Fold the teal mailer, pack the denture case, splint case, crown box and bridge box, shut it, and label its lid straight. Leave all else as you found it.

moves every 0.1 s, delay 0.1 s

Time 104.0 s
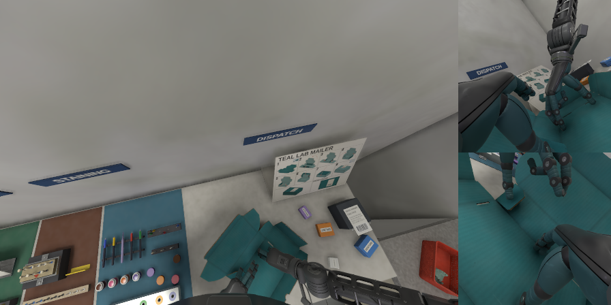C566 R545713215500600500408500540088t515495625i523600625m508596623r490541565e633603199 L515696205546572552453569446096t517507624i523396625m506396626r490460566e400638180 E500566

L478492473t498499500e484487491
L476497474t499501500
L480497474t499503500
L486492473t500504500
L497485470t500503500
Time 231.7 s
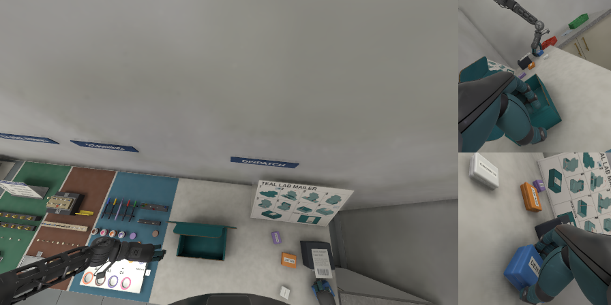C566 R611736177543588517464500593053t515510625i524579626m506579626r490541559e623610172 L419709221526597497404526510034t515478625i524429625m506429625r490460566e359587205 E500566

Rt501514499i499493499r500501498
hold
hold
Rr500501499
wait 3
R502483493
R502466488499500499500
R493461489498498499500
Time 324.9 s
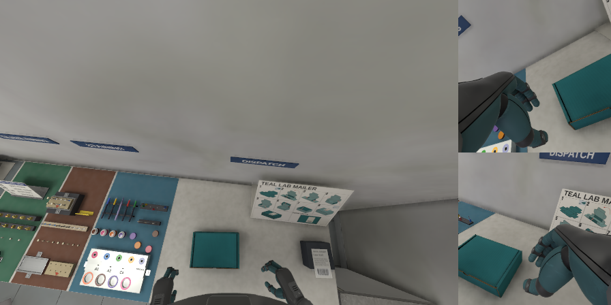C566 R537687203452588497494500600030t515524625i524570625m506569626r490540566e636594182 L447691198500600500512500401044t515483625i523424625m506424625r490459566e369599178 E500566

B499499461
B499498447
B500497436
B501497428
B500498424
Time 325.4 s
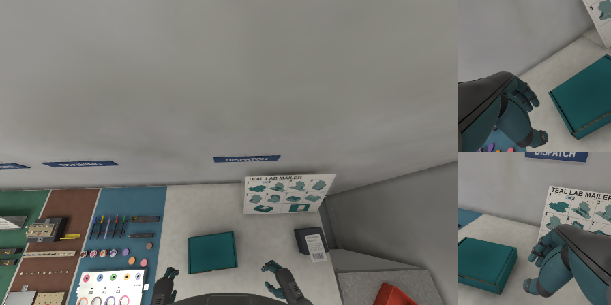C566 R537687200452588497495500600030t515524625i524570625m506569626r490540566e636593181 L447690196500600500511500401044t515483625i523424625m506424625r490459566e369599172 E500566

B500498425
B500498430
B501498438
B500498450
B500499465
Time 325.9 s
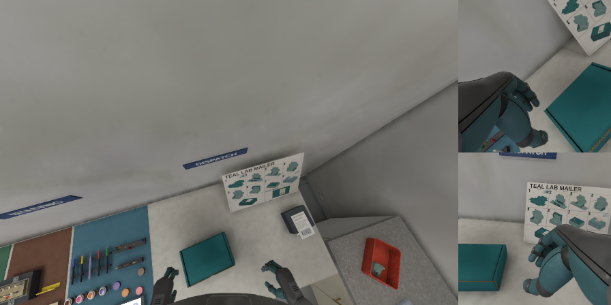C565 R538686204452588497494500600030t515524625i524570625m506569626r490540566e637592185 L448689199500600500512500401044t515483625i523424625m506424625r490459566e370598176 E500566

B500499482
hold
hold
hold
hold
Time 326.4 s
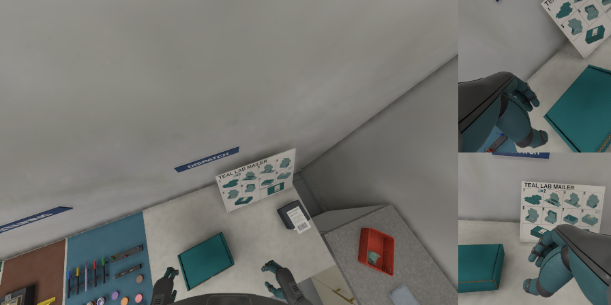C566 R537684203452588496494500600030t515524625i524570625m506569626r490540566e636590182 L447687198500600500512500401044t515483625i523424625m506424625r490459566e369596177 E500566

hold
R500501500 L500501500
R500506500e500506500 L500506500e500506500
R500514500e500514500 L500514500e500514500
R500522500e500521500 L500521500e500521500
R500526500e499524499 L500526500e501524499
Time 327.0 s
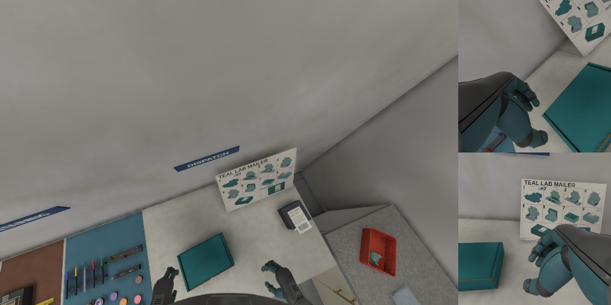C566 R535691202452588496493500600030t515524625i524570625m506569626r490540566e634596181 L445695197500600500513500401044t515483625i523424625m506424625r490459566e368602175 E500566

R500526500e499524498 L500527500e501524499
R500524500e499523499 L500525500e501523500
R500519500e500520501 L500519500e499520501
R500512500e502515503 L500511500e498515501
hold
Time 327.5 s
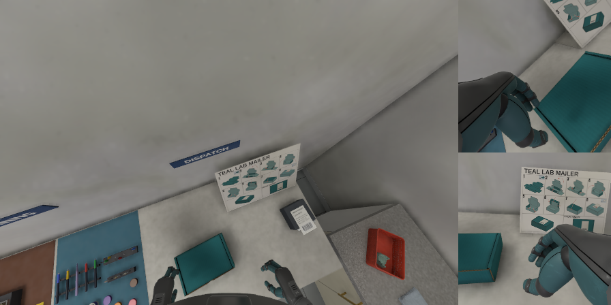C566 R534690202452588496493500600030t515524625i524570625m506569626r490540566e632595181 L444693197500600500513500401044t515483625i523424625m506424625r490459566e367600175 E500566

hold
hold
hold
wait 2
R501503497499499499500
R503507492497496498500
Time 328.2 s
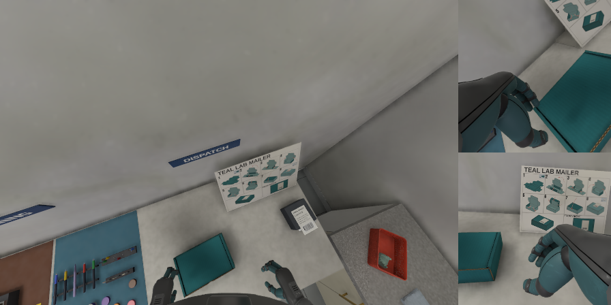C566 R537688201452588496492500600030t515524625i524570625m506569626r490540566e636594180 L447691194500600500514500401044t515483625i523424625m506424625r490459566e370600172 E500566

R505511487495493497500
R507514483493491496500
R509517478491489496500e502497502
R512519473489487496500e502496502
R514519469488485497500e503495503
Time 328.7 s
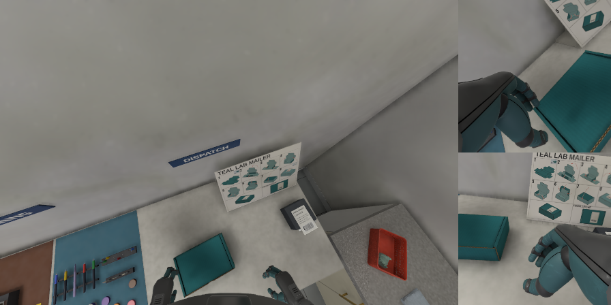C566 R540694193458589482480511597030t515524625i524570625m506569626r490540566e637593182 L447691194500600500514500401044t515483625i523424625m506424625r490459566e370600172 E500566

R515517467488484498500e504495507
R516514466487483500500e504494507
R518511467487483503500e504493507
R517507470488484506500e504493506
R517503475490486508500e504493507
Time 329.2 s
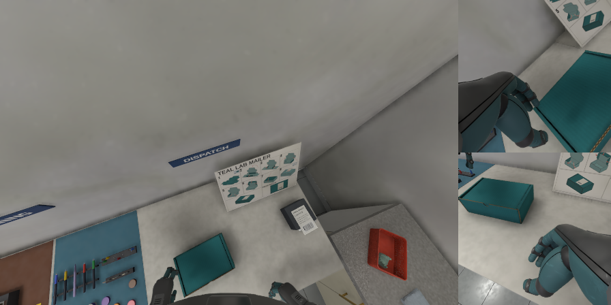C566 R548702175469582453455531584030t515524625i524570625m506569626r490540566e638591184 L447691194500600500514500401044t515483625i523424625m506424625r490459566e370600172 E500566

R516499481492488511500e504494510
R515495489494491513500e504493510
R515493499498495514500e504493510
R515492508502498515500e504492509
R516493520507502516500e504493511
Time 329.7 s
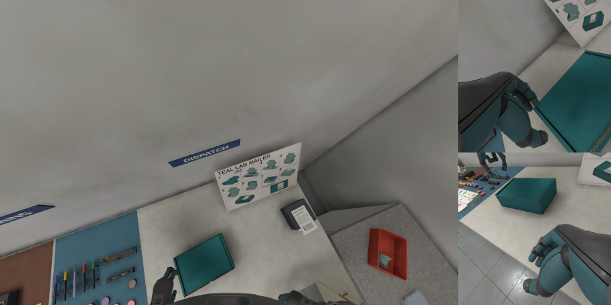C566 R556700167465569437434529569030t515524625i524570625m506569626r490540566e640587188 L447691194500600500514500401044t515483625i523424625m506424625r490460566e370600172 E500566

R517492530512505515500e503493509
R518494538516508512500e503493508
R521494544519511509500e502495508
R525495550521512506500e502494508
R530496553523513503500e502494507
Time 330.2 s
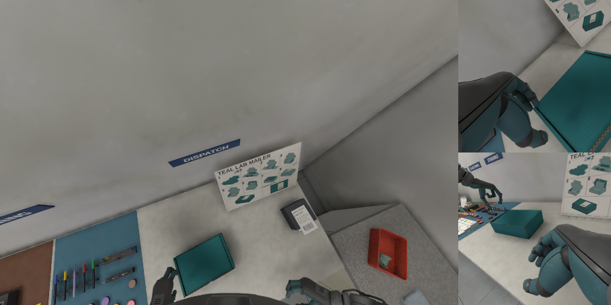C566 R564696183444571457438498578030t515524625i524570625m506569626r490540566e642583193 L447691194500600500514500401044t515483625i523424625m506424625r490460566e370600172 E500566

R533496554524514500500e502494507
R536495553525514497500
R537494550524514495500
R537494546522513493500
R536494541520512492500
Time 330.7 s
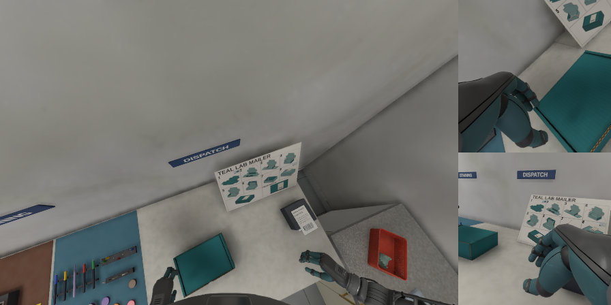C566 R581694212439580503456463582030t515524625i524570625m506569626r490540566e643580197 L447691194500600500514500401044t515483625i523424625m506424625r490459566e370600172 E500566

R533493535518511492500
R528494528515510492500
R523494522512508493500
R517496516508505495500
R510497508505503497500
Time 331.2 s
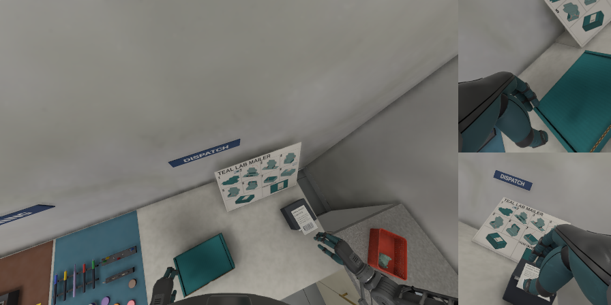C566 R597690231454581537464445576030t515524625i524570625m506569626r490540566e643579199 L447691194500600500514500401044t515483625i523424625m506424625r490459566e370600172 E500566

R504499503
hold
hold
R499500500
R499501500501500500500t500502500m500499500
R501507500506500503500t501506499i500497499m500497499r500500499
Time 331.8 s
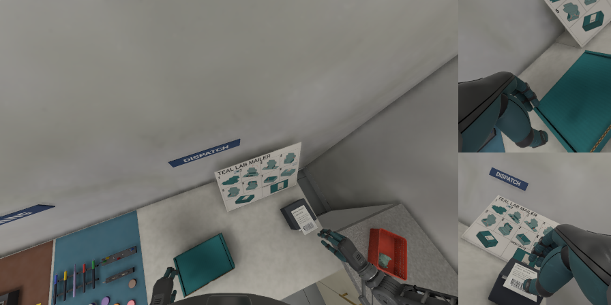C566 R600690233457580542465443574030t515524625i524570625m506569626r490540566e643579199 L447691194500600500514500401044t515483625i523424625m506424625r490459566e370600172 E500566

R502515499512500506500t500502500i500498500m500498500r500500499e490533470
R501521497515500507500t500506499i500497500m500497499e483547464
R500522498516500507500t500499500i500500501m500500501r500500501
R500522499515500507500r500500501
R499523501515500507500i500499500m500501500
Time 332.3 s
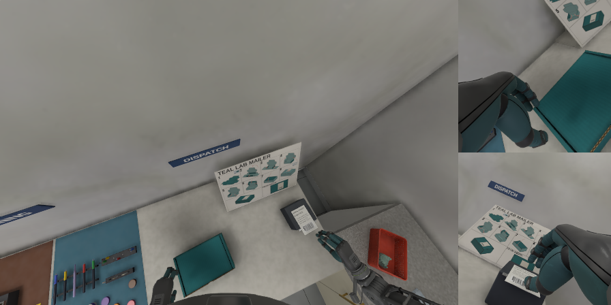C566 R601696233450566556471426561022t515529624i524567625m506566625r490540566e637596186 L447691194500600500514500401044t515483625i523424625m506424625r490459566e370600172 E500566

R497521507513500506500t500504499i500497499m500498499r500500499
R494519511509500505500t500502500i500496499m500496499r500500499
R494512515505501502500t500508499i499495499m500495499
R494506515t502519494i499490497m500490496r500500497
R497502510t500500501i500500501m500500501r500500501
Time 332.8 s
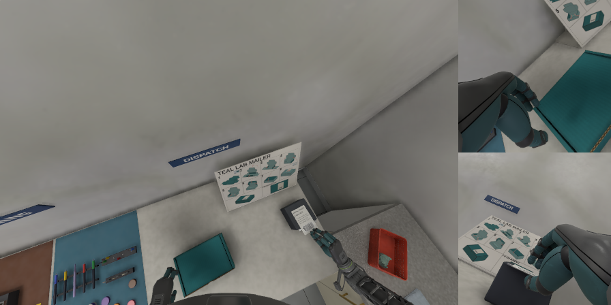C566 R598705237445549567479413545018t515531624i523563625m506564625r490540565e624618183 L447691194500600500514500401044t515483625i523424625m506424625r490459566e370600172 E500566

R499500504500500500500t500504499i500498500m500498500r499500500
Rt499489504i501505502m500505503r500500502
Rt499499502i500497501m500497501
Rt499500502m500497501
Rt500505500i500495500m500495500
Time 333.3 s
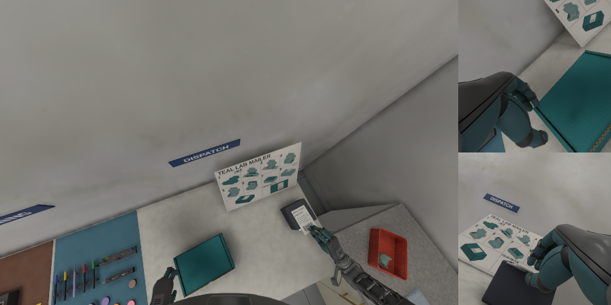C566 R597705240445549568479413545013t515533624i524561626m506562625r490540566e623618183 L447691194500600500514500401044t515483625i523424625m506424625r490459566e370600172 E500566

Rt500506500i500493500m500494500
Rt500506500i500494500m500495500
Rt500505500i500494500m500494500
Rt501506498i499496498m500496498
Rt502520491i498490495m499490494r500500498
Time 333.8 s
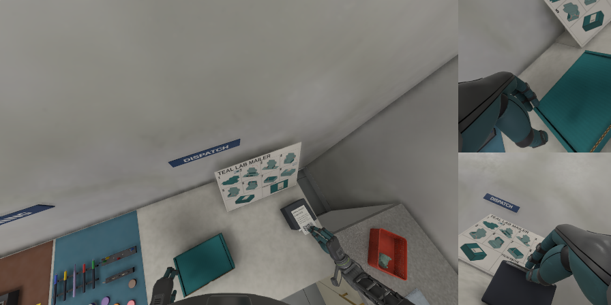C566 R597705240445549568479413545000t515539625i524554626m506555626r490540566e623618183 L447691194500600500514500401044t515483625i523424625m506424625r490459566e370600172 E500566

Rt504533482i496484492m498485490r500500497
Rt505535480i495482491m498482489
Rr500500497
Rt504533481r500500497
hold
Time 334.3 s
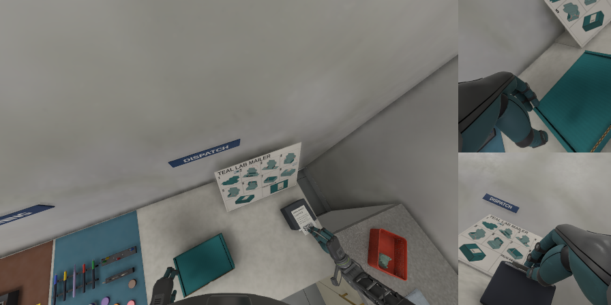C566 R597705240445548568479413545000t516543624i526552625m508554625r490540563e623618183 L447691194500600500514500401044t515483625i523424625m506424625r490459566e370600172 E500566

Rr500500497
hold
Rr500501497
hold
hold
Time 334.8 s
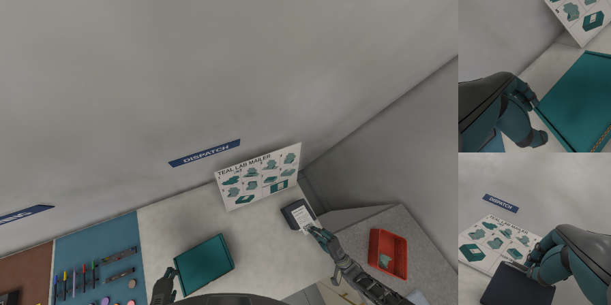C566 R597705240445548568479413545000t516543624i527552625m507554625r490541558e623618183 L447691194500600500514500401044t515483625i523424625m506424625r490459566e370600172 E500566

R499493500i492482491r500501498
R498483502
R496475505
R496471508
R495467511
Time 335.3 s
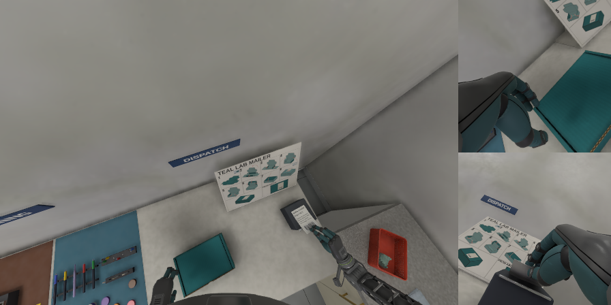C566 R596698242445549568479413545000t515544623i525552625m507553625r490542556e628612183 L447691194500600500514500401044t515483625i523424625m506424625r490459566e370600172 E500566

R495465513
R495464513
R495465513
R496477509
hold
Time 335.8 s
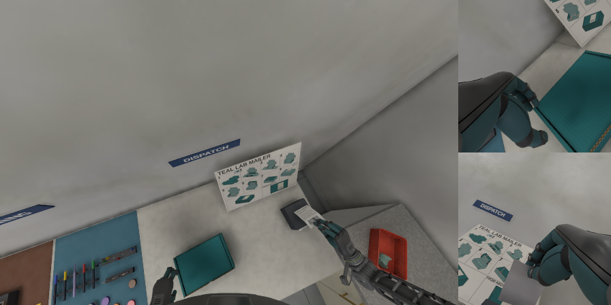C566 R594681248445549568478414545000t515544623i525552625m507553625r490542556e638595187 L447691194501600500514500401044t515483625i523424625m506424625r490460566e370600172 E500566

hold
hold
R480498491t506531482r499501500
R459497482499500500500
R446497477
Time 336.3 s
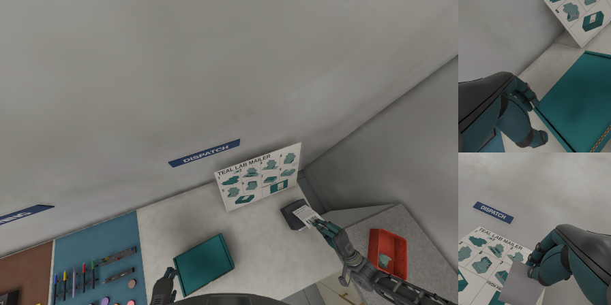C566 R588679246445549568479413545000t516543623i525552625m507553625r490543556e638593188 L448691194501600500514500401044t515483625i523424625m506424625r490459566e370600172 E500566

R447497478499500501500
R448496478
R448496477e491512486
R448496477499500500500
R448496478
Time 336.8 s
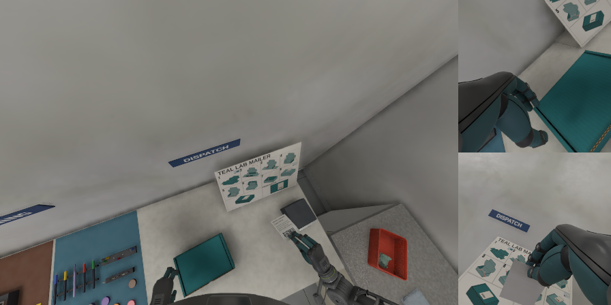C566 R562678234445549567479414546000t516543623i525552625m507553625r489543556e635597181 L447691194500600500514500401044t515483625i523424625m506424625r490459566e370600172 E500566

R448497478499499501500
R448497478499499501500
R448499479
R448501479498500500500
R447502480
